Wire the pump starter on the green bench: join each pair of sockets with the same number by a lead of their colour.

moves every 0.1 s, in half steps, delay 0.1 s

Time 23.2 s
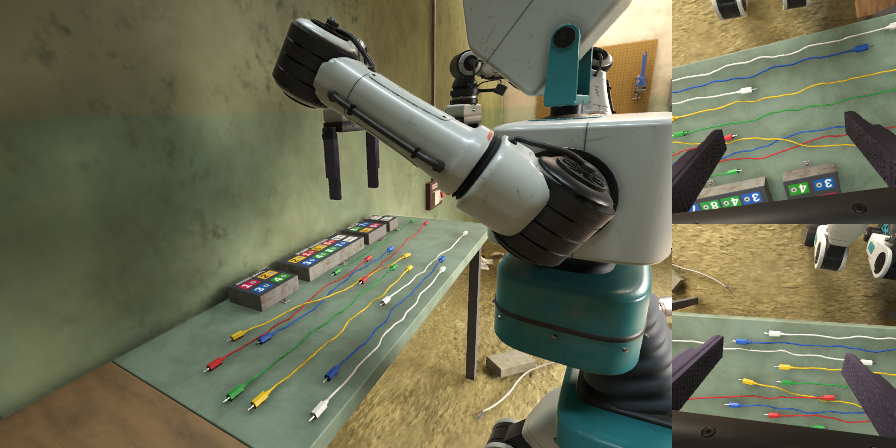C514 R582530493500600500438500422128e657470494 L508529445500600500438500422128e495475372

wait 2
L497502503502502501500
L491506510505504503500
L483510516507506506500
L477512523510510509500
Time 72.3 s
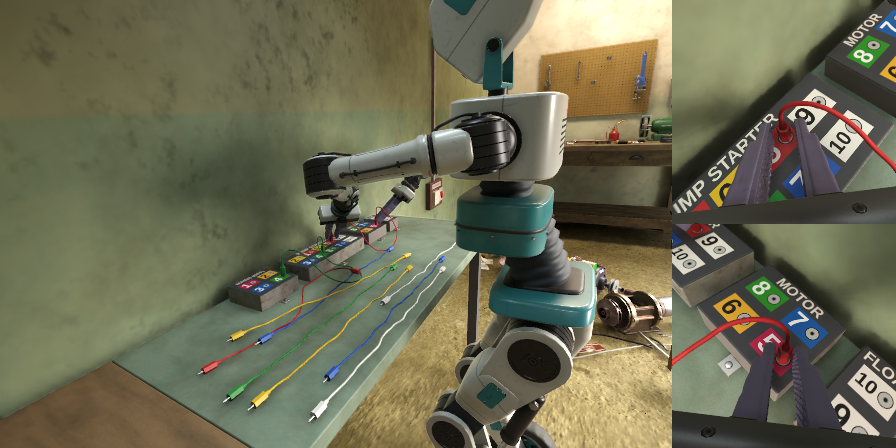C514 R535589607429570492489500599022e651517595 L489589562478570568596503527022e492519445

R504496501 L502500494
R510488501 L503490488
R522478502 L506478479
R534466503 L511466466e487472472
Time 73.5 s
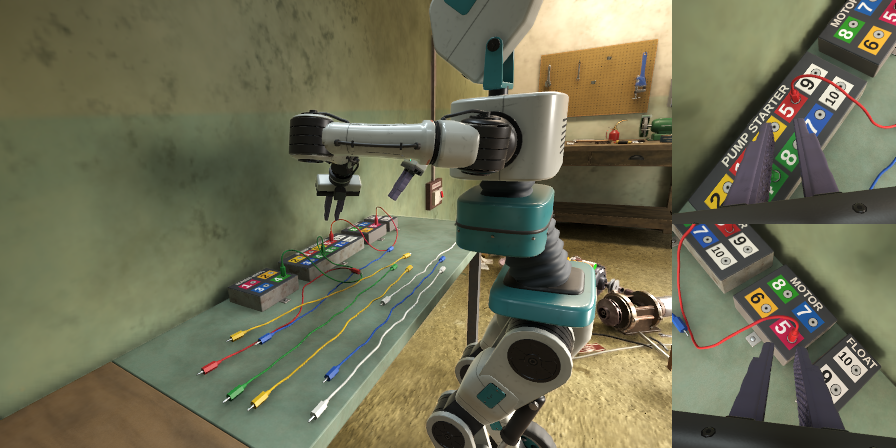C514 R550566602446584495481493598022e660508593 L489565537480583553598514515022e488495428

R499504444513490468500 L456498409467516506500
R501512442515488469500 L455504407465516507500
R501518442514488471500 L455504407467516508500
R503524443512490470500 L453502406467516508500e504482470
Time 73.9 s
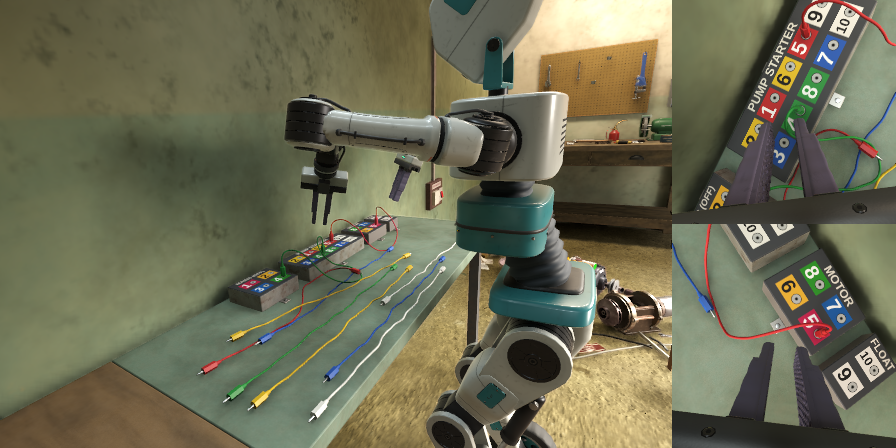C514 R550567590467594502471488595022e646508597 L480565517481593533598520498022e488491419

R501526442512490470500e416494511 L453502406466514510500e505480474
R501528444512490470500e410492505 L452502408466514510500e505482481
R502528445512490470500 L453502406465516507500
R502528445514490471500 L453502406465516507500
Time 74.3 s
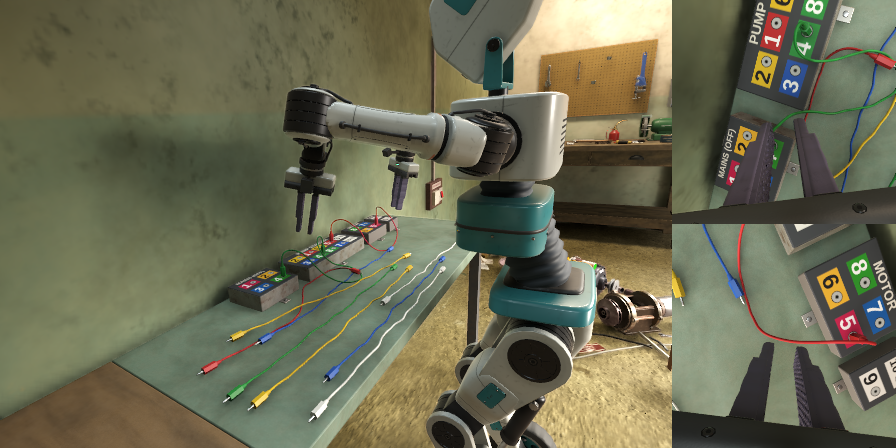C514 R551573577489599510461486591022e626507598 L470565496478597511595524481022e490488414

R501526444515488469500 L454508409467516508500
R501526444513488468500 L454516411467514508500
R502526447512490470500 L453524413467514508500
R501524449512490470500 L456534416467516508500
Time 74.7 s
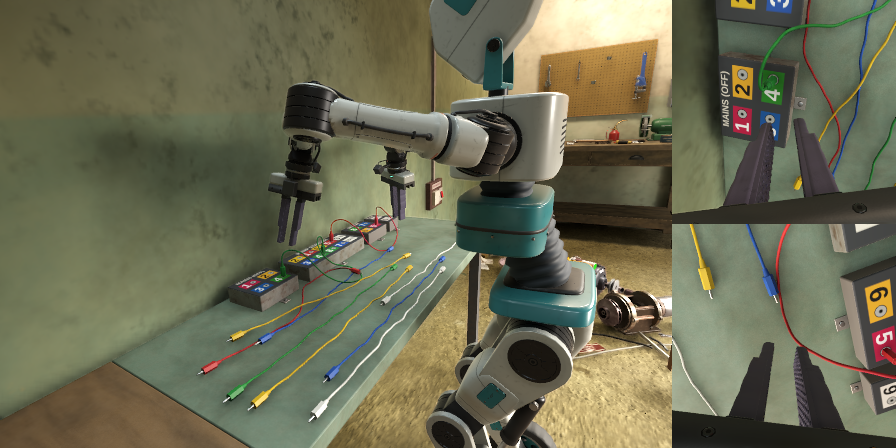C514 R551579565511597521450487586022e603508592 L459568475473596489591521464022e490488410

R501522451512490470500e405488454 L458540416466516510500e499506498
R501522451512490470500e405472443 L458542418466516510500e499500502
R501520451514490473500e408472434 L457542420467516508500e496518499
R501520451514490473500e413478425 L455542420467514508500e494538492
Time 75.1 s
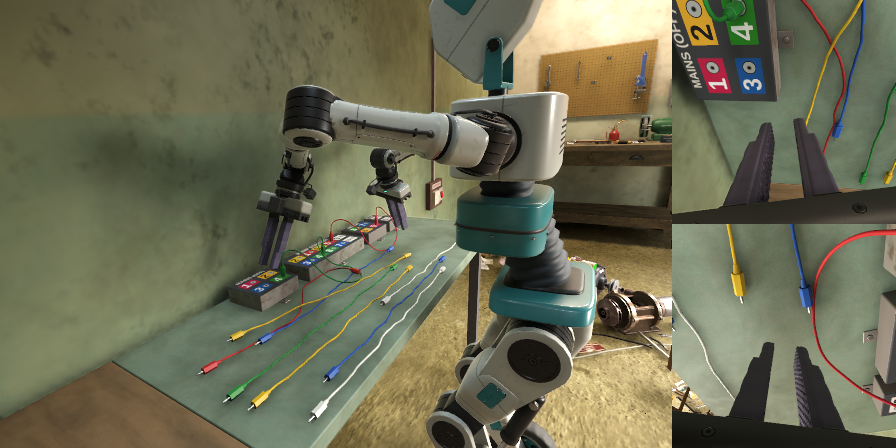C514 R552584554531589533441491580022e582504579 L450576457465588469584515448022e489491409

R500520452512490470500e419486418 L457542420469514508500e495542488
R500520454512490472500e425492409 L459542423469516508500e496546484
R499522458511490476500e441504418 L464540432473514507500e497544487
R499522467507492481500e459524437 L471538447480510505500e499544489
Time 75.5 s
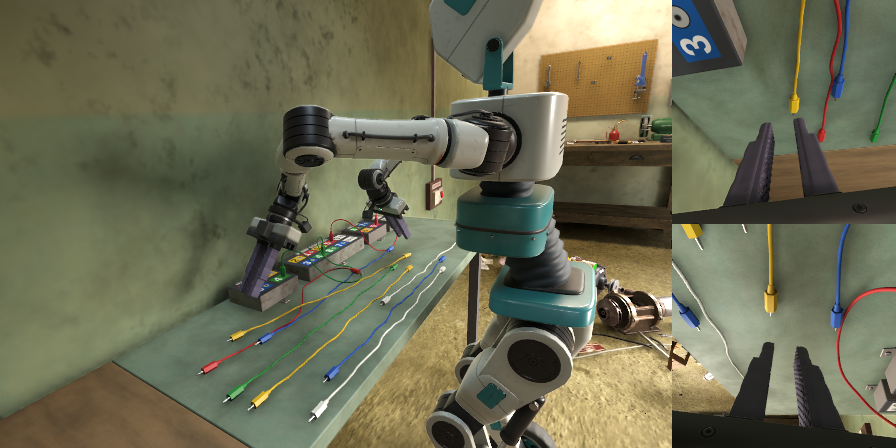C514 R552588543546577545433496575022e565503560 L441586439456577453577505436022e489501406

R500520477504494486500e475526460 L481530464484506504500
R501516490502498492500 L491520481491504504500
R501510496 L496510493
L499504498
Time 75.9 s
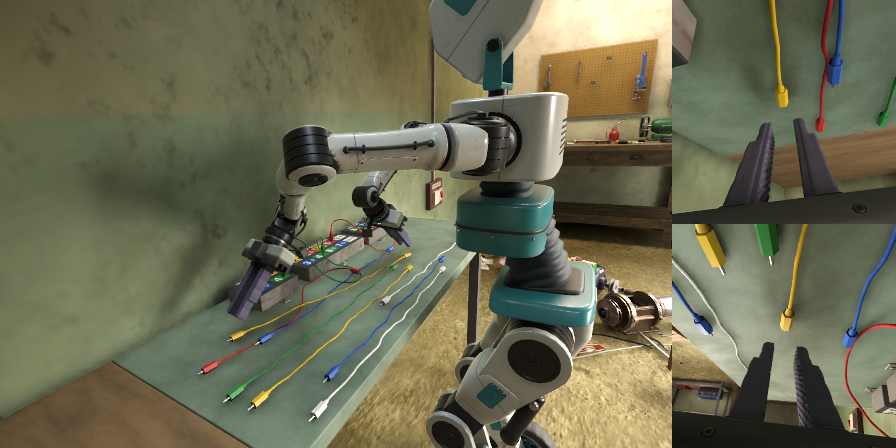C514 R552592539552571549431500572022e562508554 L437592432452571448574500432022e488505405

R498502499 L500502500
hold
R500500500500498500500
hold
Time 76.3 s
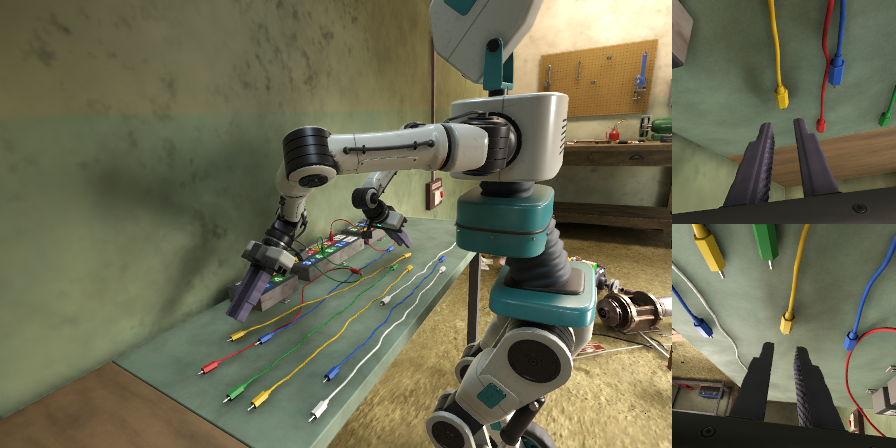C514 R552593539551571549431500572022e562508554 L437592432452571448574501432022e488505406

hold
L500502500
hold
hold
